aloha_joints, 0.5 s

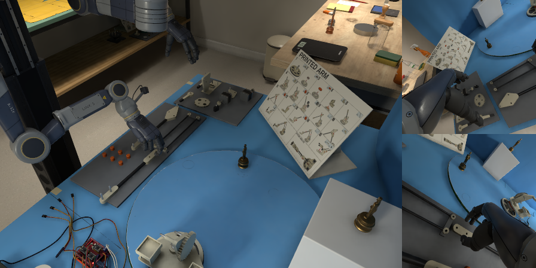R joints -8 24 -66 84 -15 -86 78, 387 84 50, 0 0 -100, 100 -7 0, 34, tips 15 22 124, 24 71 125, 6 71 125, -10 40 66, -21 39 59. L joints -4 91 100 127 -53 -102 -122, 316 394 252, 0 0 -100, -100 0 0, 96, tips 15 12 123, 21 -106 124, 4 -106 125, -13 -107 122, -28 -104 102. Torso joints 624. Base. Camera 951 -543 816, -38 66 -65, 87 50 -1
[-0.073, 1.584, 1.746, 2.211, -0.928, -1.778, -2.129, 1.00, 0.015, 0.012, 0.123, 0.021, -0.106, 0.124, 0.004, -0.106, 0.125, -0.013, -0.107, 0.122, -0.028, -0.104, 0.102, -0.147, 0.416, -1.150, 1.473, -0.255, -1.508, 1.362, 0.36, 0.015, 0.022, 0.124, 0.024, 0.071, 0.125, 0.006, 0.071, 0.125, -0.010, 0.040, 0.066, -0.021, 0.039, 0.059, 0.624, 0.000, 0.000, 0.000]

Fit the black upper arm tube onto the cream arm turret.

[-0.073, 1.582, 1.749, 2.211, -0.925, -1.776, -2.130, 1.00, 0.015, 0.012, 0.123, 0.021, -0.106, 0.124, 0.004, -0.106, 0.125, -0.013, -0.107, 0.122, -0.028, -0.104, 0.102, -0.125, 0.392, -1.189, 1.401, -0.276, -1.427, 1.406, 0.36, 0.015, 0.022, 0.124, 0.024, 0.071, 0.125, 0.006, 0.071, 0.125, -0.010, 0.041, 0.065, -0.021, 0.039, 0.059, 0.625, 0.000, 0.000, 0.000]
